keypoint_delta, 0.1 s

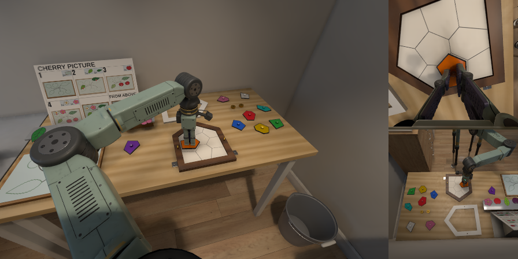R -18 484 484, 1 100 0, -6 0 -100, 13. Base. Camera 529, 0 66 75, 100 0 0

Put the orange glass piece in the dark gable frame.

R500500499500500495501500506 B500500500
